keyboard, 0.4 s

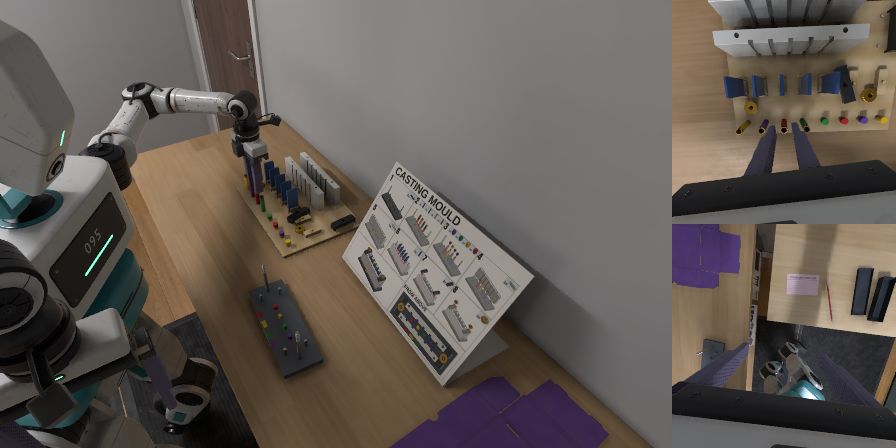R -269 509 206, 0 100 0, -85 0 -52, 128. L -239 743 1003, 0 100 1, 60 1 -80, 29. Base. Camera 822, 0 67 75, 100 0 0

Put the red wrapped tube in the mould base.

L> f16 x29
